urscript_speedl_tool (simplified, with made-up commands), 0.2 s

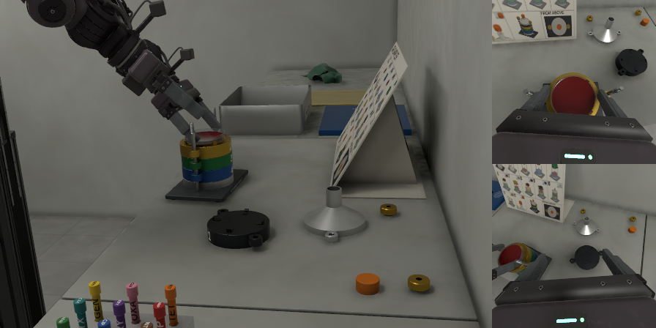R -107 201 1007, 68 71 18, 25 0 -97, 110. L -106 310 1245, 61 75 -26, -39 0 -92, 95. Base. Camera 438, -2 30 95, 100 5 0

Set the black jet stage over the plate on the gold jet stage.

right: speedl(in_tool([0.003, 0.008, 0.005, 0.01, -0.04, -0.02]), a=5)
right: rq_move(0)
left: speedl(in_tool([0.004, 0.001, -0.021, 0.00, 0.00, 0.00]), a=5)
left: rq_move(36)
set_base([0.000, 0.000, 0.00])
